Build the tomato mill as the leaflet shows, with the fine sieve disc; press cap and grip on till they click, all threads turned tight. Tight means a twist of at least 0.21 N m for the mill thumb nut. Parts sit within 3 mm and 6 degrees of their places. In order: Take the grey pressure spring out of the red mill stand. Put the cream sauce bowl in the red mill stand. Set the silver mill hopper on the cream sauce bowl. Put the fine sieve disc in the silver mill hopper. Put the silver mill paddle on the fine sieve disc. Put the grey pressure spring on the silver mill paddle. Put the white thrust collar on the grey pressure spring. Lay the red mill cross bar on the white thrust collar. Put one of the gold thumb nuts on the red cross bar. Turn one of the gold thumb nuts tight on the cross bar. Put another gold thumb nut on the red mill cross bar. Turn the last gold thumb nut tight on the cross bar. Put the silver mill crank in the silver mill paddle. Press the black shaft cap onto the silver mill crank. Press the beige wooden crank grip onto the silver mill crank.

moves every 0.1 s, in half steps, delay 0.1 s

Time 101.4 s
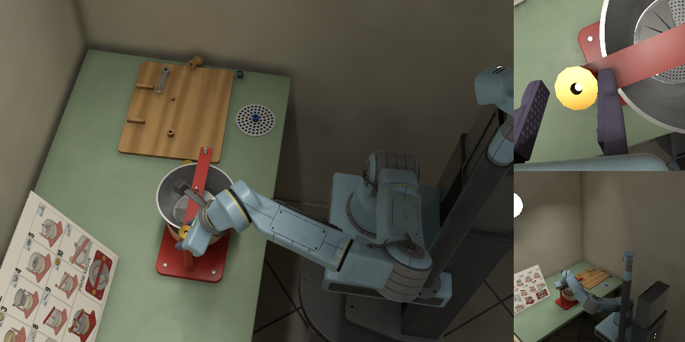C556 R474822425449585516531500595043e578789388

R494500500493442453500
R491500499498428454500
R489500498504422454500
R490502495510420453500
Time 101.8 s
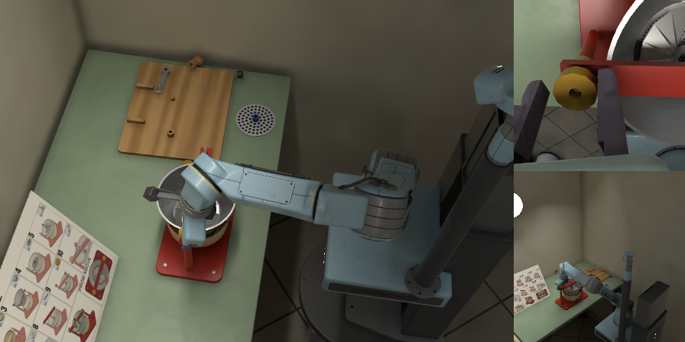C556 R472822425479598497484500599043e565769408

R489504493513414467500
R486502490507398485500
R487500488500388496500
R489500483500384500500
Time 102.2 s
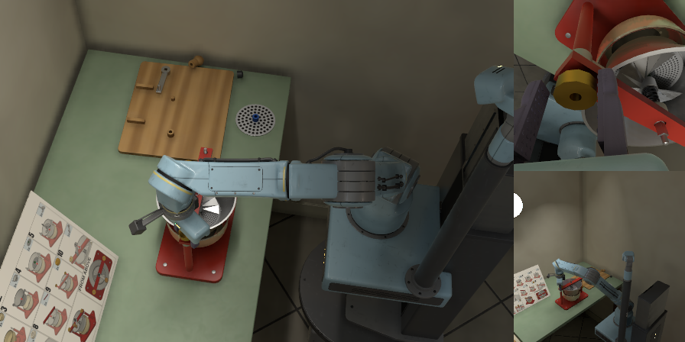C556 R470822423500600499423501564043e552764421

R493500481500384500500
R497500482500388500500
R502500482500386500500
R508500480500384500500e498488522
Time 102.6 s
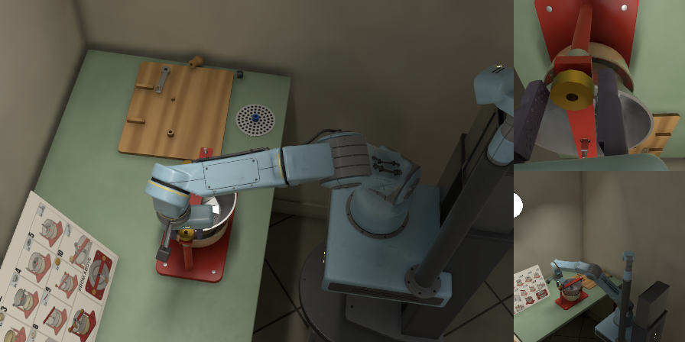C556 R469822420500600499402500482043e549760430

R508500482500386500500e501490521
R513502484500384500500e501488525
R515500490500384500500e504484528
R519500493500386500500
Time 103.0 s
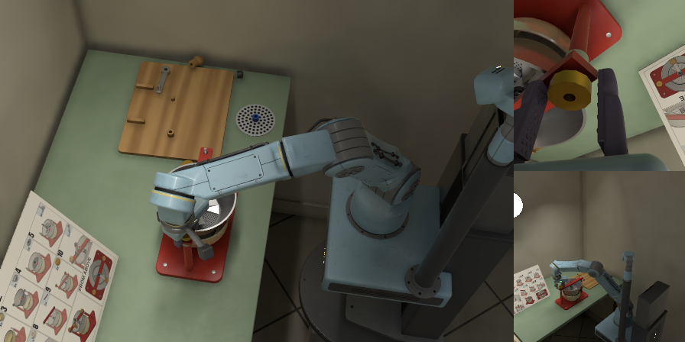C556 R471822416500600499450499413043e549758435

R520500497500386500500
R520500501500390500500
R517498505500392500500
R516500509500392500500
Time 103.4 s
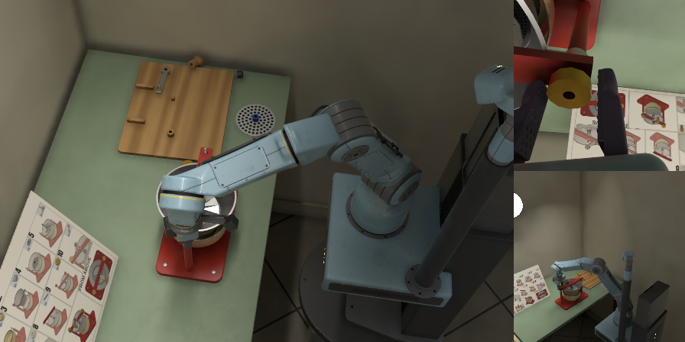C556 R475822416500600499533499406043e550754442

R513500512500396500500
R509500512500408500500
R502500510500430500493
R498500507500464500500
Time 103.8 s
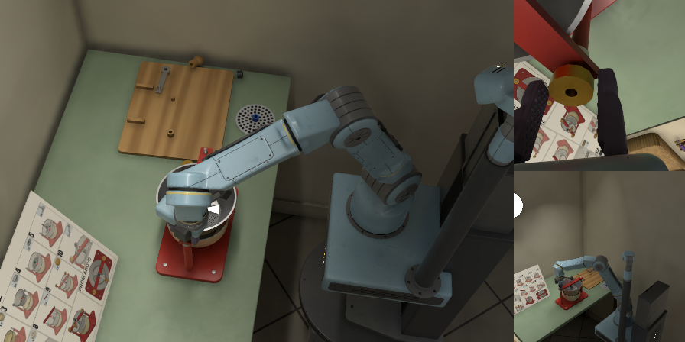C556 R478822418500600499588499452043e550752449

R499500503500490500460
hold
hold
hold
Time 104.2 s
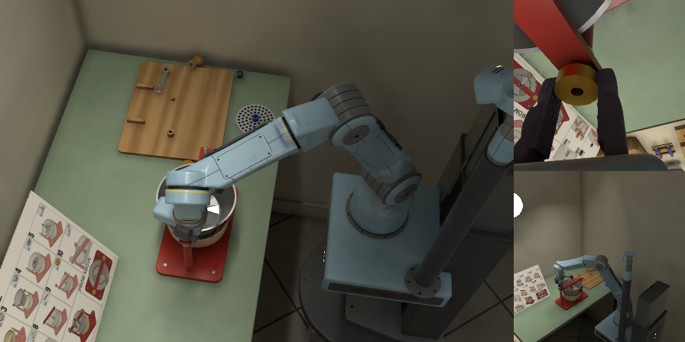C556 R477822419500600499592500461031e550751450

hold
hold
R498500494500534500500
R495500491500570500500e501508474
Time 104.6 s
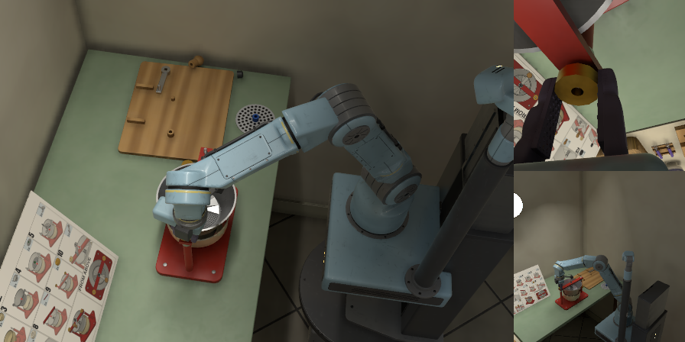C556 R477822419500600499591500458030e550751450

R490500489500592500500
R488500490500604500500
R485500493500606500500
R483500495500610500500
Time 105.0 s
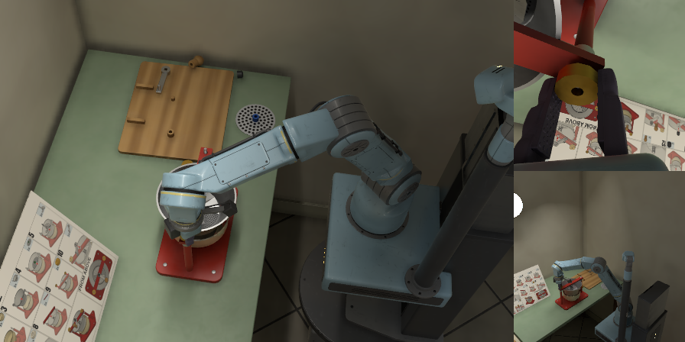C556 R475822417500600499541499409030e550753444

R482500498500612500500
R484500502500614500500
R485500506500614500500e498514467
R486500507500612500500
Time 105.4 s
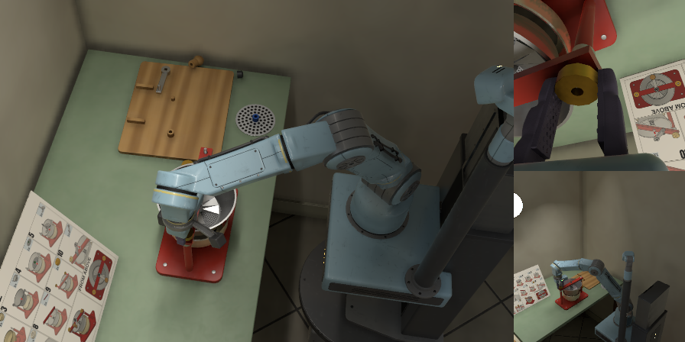C556 R472822418500600499459499409030e549756439

R487500511500616500500
R490500512501618502500
R492500514501616502500
R495500515500614500500
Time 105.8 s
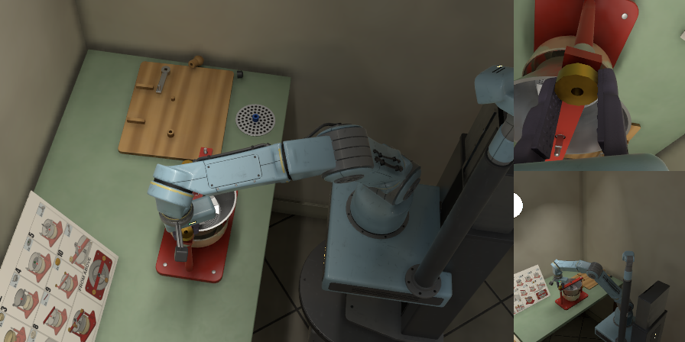C556 R470822421500600499404500473030e549759432

R499500515500614500500e507518461
R503500514500614500500
R507500512500618500500
R509500512500618500500
